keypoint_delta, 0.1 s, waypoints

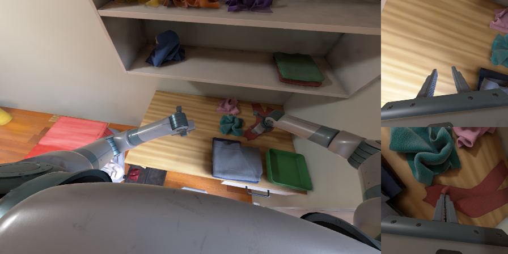R 452 786 456, 5 96 27, 77 -21 61, 3. L -36 691 389, 5 94 34, 96 -14 23, 45. Base. Head 10 58. Camera 1641, 0 85 53, 100 0 0

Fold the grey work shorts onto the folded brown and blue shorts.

R494522502499503478493508473 L500500500 B499500500 E499500
